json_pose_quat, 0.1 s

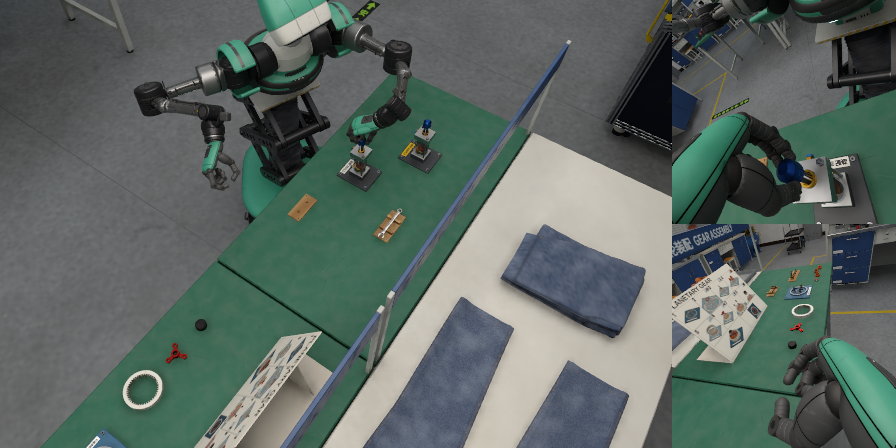R 529 -455 271, 69 26 -67, 34 -94 -2, 7, tips 17 32 106, 18 63 108, 7 43 74, -10 40 66, -21 39 59. L 530 17 186, -1 -1 -100, 74 67 -2, 19, tips 16 -28 124, 23 -62 125, 7 -62 125, -10 -42 56, -22 -42 51. Base. Camera 1510 -753 1574, -45 31 -84, 55 84 2
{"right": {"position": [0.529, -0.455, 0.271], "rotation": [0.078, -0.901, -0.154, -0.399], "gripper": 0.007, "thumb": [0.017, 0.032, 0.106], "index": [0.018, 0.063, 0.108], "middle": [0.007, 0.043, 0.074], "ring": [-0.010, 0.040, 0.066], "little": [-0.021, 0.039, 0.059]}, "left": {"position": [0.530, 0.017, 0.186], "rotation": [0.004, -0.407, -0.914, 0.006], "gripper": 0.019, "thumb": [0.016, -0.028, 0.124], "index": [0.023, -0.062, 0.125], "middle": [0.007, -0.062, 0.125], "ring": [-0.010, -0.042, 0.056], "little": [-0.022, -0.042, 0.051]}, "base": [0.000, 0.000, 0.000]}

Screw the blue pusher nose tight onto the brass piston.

{"right": {"thumb": [0.017, 0.031, 0.106], "index": [0.017, 0.063, 0.108], "ring": [-0.010, 0.040, 0.065]}, "left": {"rotation": [0.004, -0.406, -0.914, 0.004], "gripper": 0.005, "thumb": [0.016, -0.038, 0.121], "index": [0.022, -0.057, 0.123], "middle": [0.006, -0.057, 0.123], "ring": [-0.010, -0.043, 0.056]}}
